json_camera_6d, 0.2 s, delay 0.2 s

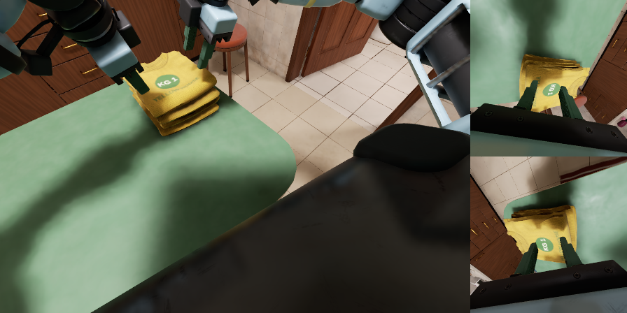R -86 -227 427, -37 38 85, 58 81 -11, 44. L -197 -156 382, -4 16 99, -58 -81 11, 43. Base. Head -30 58. Camera 396, 0 -53 -85
{"right": {"position": [-0.086, -0.227, 0.427], "rotation": [0.731, -0.450, 0.512, 0.576, 0.810, -0.110], "gripper": 0.044}, "left": {"position": [-0.197, -0.156, 0.382], "rotation": [-0.811, 0.571, -0.128, -0.583, -0.805, 0.105], "gripper": 0.043}, "base": [0.000, 0.000, 0.000], "head": [-0.524, 1.011]}

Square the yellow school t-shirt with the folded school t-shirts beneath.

{"right": {"position": [-0.088, -0.228, 0.430], "rotation": [0.732, -0.449, 0.512, 0.576, 0.810, -0.112], "gripper": 0.044}, "left": {"position": [-0.198, -0.157, 0.384], "rotation": [-0.810, 0.571, -0.129, -0.584, -0.805, 0.107], "gripper": 0.043}, "base": [-0.028, 0.000, -0.001], "head": [-0.521, 1.011]}
